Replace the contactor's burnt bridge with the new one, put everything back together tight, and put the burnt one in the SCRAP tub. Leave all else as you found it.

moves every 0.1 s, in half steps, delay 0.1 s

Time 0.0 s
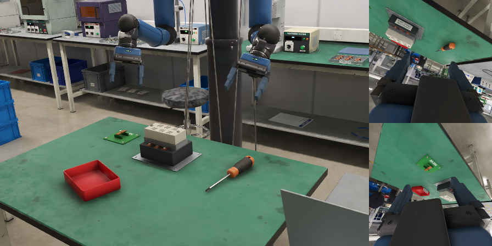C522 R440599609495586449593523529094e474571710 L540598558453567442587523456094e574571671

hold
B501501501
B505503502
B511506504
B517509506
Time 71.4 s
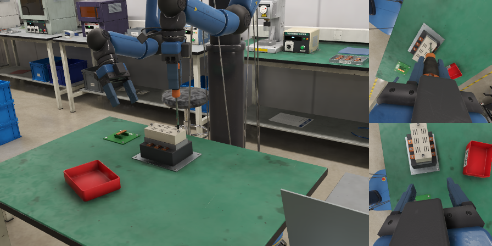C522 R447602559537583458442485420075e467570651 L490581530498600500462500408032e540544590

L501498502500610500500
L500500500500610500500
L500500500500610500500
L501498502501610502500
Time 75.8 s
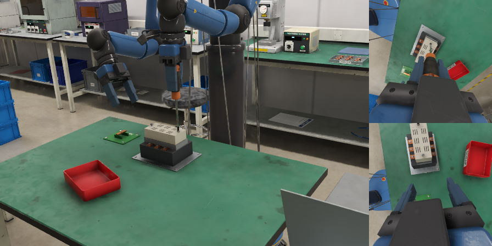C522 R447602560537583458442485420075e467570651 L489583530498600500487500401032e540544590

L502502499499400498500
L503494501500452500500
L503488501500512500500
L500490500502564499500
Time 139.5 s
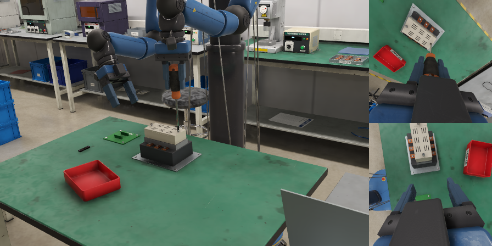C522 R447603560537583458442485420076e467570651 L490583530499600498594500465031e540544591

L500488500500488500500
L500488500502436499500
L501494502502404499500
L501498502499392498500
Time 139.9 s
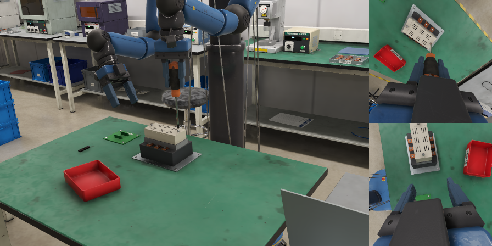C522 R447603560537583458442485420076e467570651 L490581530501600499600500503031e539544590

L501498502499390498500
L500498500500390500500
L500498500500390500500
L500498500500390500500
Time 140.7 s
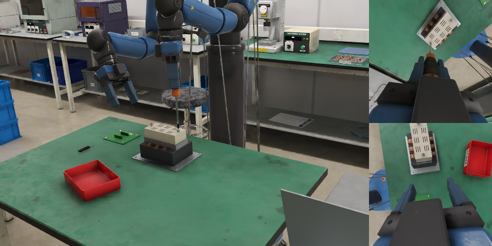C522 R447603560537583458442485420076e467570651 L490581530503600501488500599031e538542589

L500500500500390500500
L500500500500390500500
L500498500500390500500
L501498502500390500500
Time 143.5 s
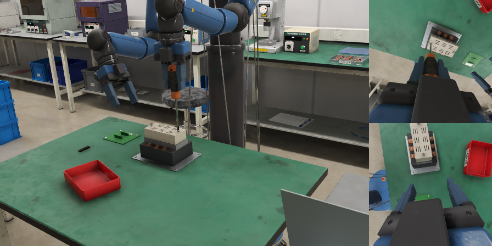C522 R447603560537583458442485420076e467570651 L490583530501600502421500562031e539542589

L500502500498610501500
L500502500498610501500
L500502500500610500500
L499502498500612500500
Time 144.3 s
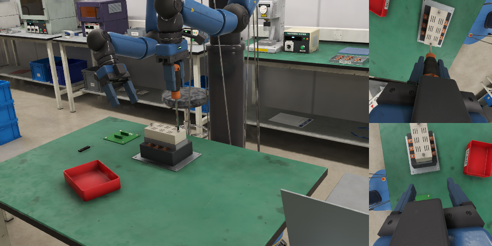C522 R447603560537583458442485420076e467570651 L490583530502600499570499572031e539543590

L500502500500610500500
L500502500500610500500
L500502500500610500500
L500500500500600500500
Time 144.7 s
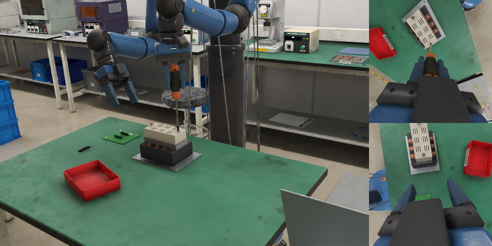C522 R447603560537583458442485420076e467570651 L490583530501600498600499507031e539544590

L500494500500548500500
L500488500500488500500
L500488500500436500500
L501494502500404500500
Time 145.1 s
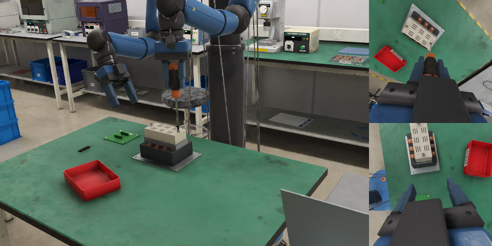C522 R447603560537583458442485420076e467570651 L490581530500600498600500497031e539544590

L501498502500392500500
L498498501500390500500
L500498500500390500500
L500498500500390500500
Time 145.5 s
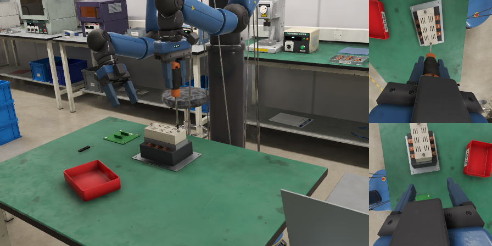C522 R447603560537583458442485420076e467570651 L490581530502600499577500564031e539543590

L500498500500390500500
L501498502500390500500
L501498502500390500500
L501498502500390500500
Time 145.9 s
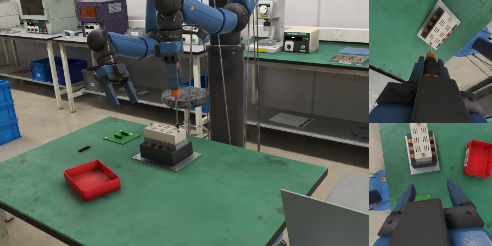C522 R447603560537583458442485420076e467570651 L490581530502600500494500600031e538542589

L501500502500390500500
L501500502500390500500
L498500501500390500500
L498498501500390500500
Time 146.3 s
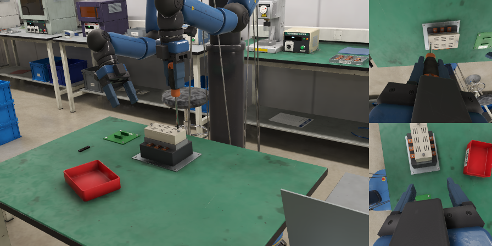C522 R447603560537583458442485420076e467570651 L490581530501600502429500571031e539542589

L500498500500390500500
L500498500500398500500
L501500502500436500500
hold
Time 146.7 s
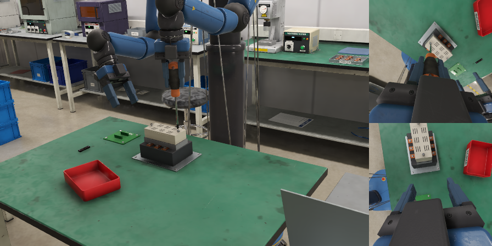C522 R447603560537583458442485420076e467570651 L490581530500600502400500499031e539542589

L500498500500496500500
hold
L500498500
L501500502500492500500
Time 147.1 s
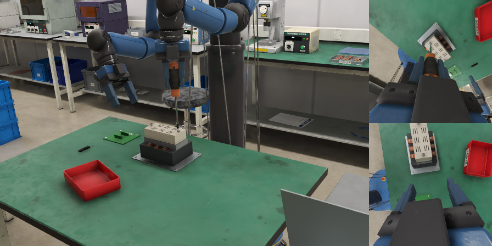C522 R447603560537583458442485420076e467570651 L489581530500600502400500497031e539542589

L500500500500454500500
L500498500500412500500
L500498500500394500500
L500498500500392500500
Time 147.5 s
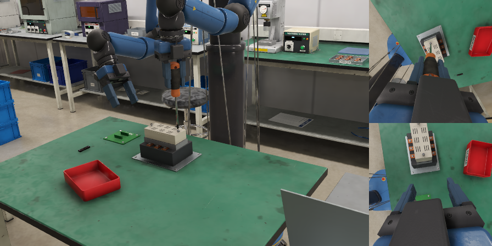C522 R447603560537583458442485420076e467570651 L489581530499600502416500445031e539543589

L500498500498390501500
L500500500498398501500
L500506500500436500500
L500512500500484500500
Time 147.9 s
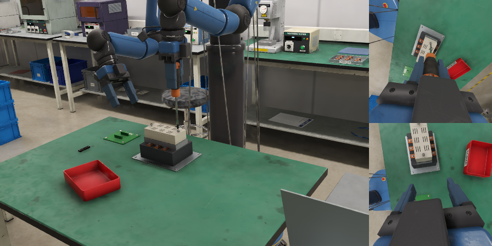C522 R447603560537583458442485420076e467570651 L489582530498600500470499405031e540544590

L500510500500544500500
L500504500500588500500
L500502500500606500500
L500502500500612500500
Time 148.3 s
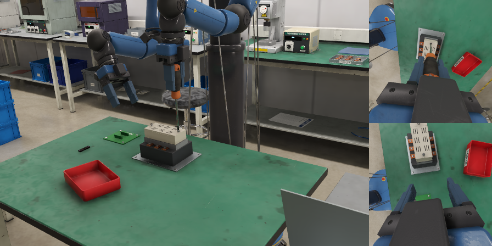C522 R447603560537583458442485420076e467570651 L489583530499600502426500433032e539543589

L500502500500612500500
L500502500500610500500
L500502500500610500500
L502502499500612500500
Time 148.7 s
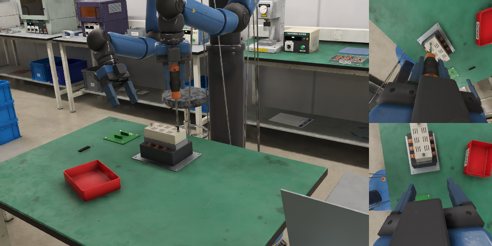C522 R447603560537583458442485420076e467570651 L490583530500600502400500500031e539543589

L502500499500610500500
L502500499500610500500
L500500500500610500500
L500500500500610500500
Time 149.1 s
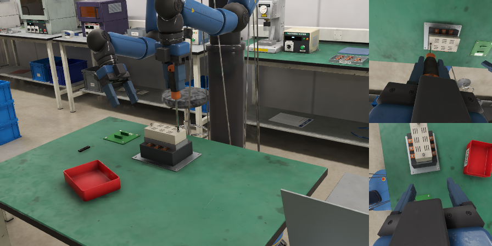C522 R447603560537583458442485420076e467570651 L490583530502600502441500581031e538542589

L500500500498610501500
L500500500498610501500
L499500498500610500500
L499500498500610500500
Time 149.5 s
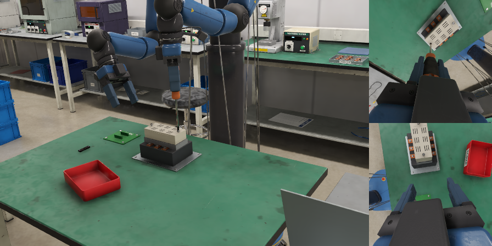C522 R447603560537583458442485420076e467570651 L490583530503600500510500600031e539543590

L499500498500612500500
L499500498498612501500
L500500500498610501500
L500500500498610501500
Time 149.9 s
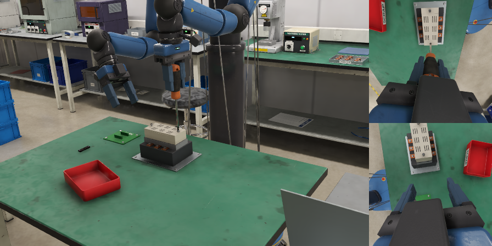C522 R447603560537583458442485420076e467570651 L490583530502600498586499550031e539544590

L499500498500610500500
L499500498500600500500
L500492500498548501500
L500486500498486501500
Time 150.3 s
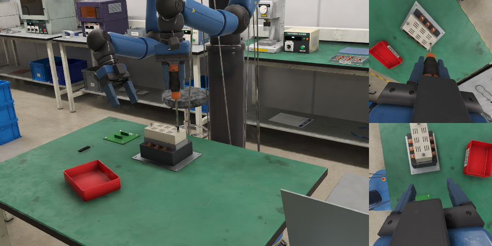C522 R447603560537583458442485420076e467570651 L490583530500600498599499489031e539544590

L500490500500436500500
L501496502500404500500
L501498502500392500500
L500498500500390500500
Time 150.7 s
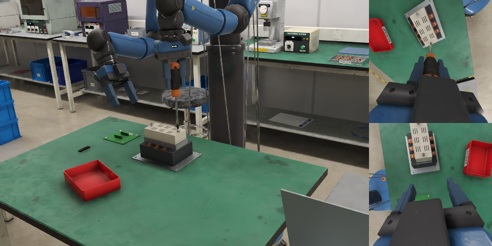C522 R447603560537583458442485420076e467570651 L490581530502600498587500550031e539543590

L500498500500390500500
L501498502500390500500
L501498502500390500500
L501498502500390500500
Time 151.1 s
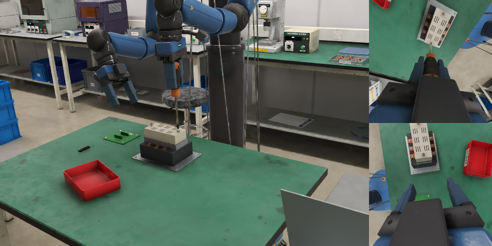C522 R447603560537583458442485420076e467570651 L490581530503600500521500598031e538542589

L500498500500390500500
L500500500500390500500
L501500502500390500500
L499498503498390501500
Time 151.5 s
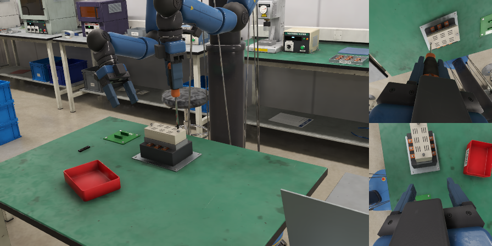C522 R447603560537583458442485420076e467570651 L490581530502600502451500587031e538542589

L498498501498390501500
L500500500500390500500
L501500502500390500500
L500498500500398500500
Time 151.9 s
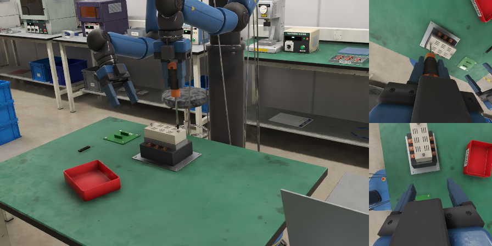C522 R447603560537583458442485420076e467570651 L490581530500600502401500511031e539542589

L500498500501436502500
hold
L501500502500496500500
hold
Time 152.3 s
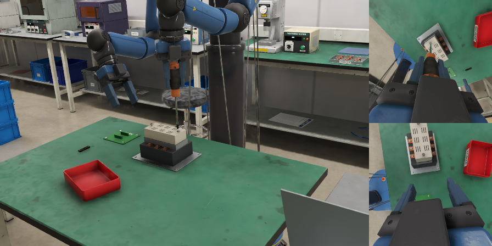C522 R447603560537583458442485420076e467570651 L490581530499600503401500483031e539542589

hold
L501500502499454498500
L501500502497408499500
L501500502498392501500
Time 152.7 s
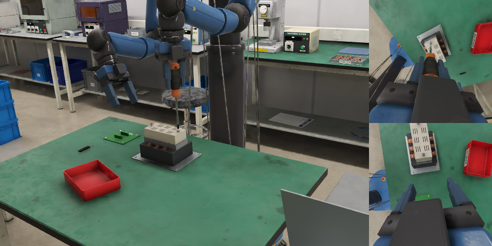C522 R447603560537583458442485420076e467570651 L490581530499600501413500451031e539543589

L500498500498390501500
L500498500500390500500
L500500500500398500500
L500508500500436500500
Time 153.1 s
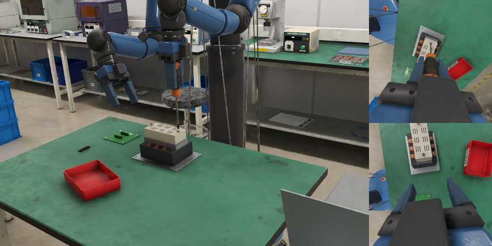C522 R447603560537583458442485420076e467570651 L490581530498600500476499403031e540544590

L500512500500484500500
L501508502500542500500
L501504502500588500500
L501502502500608500500
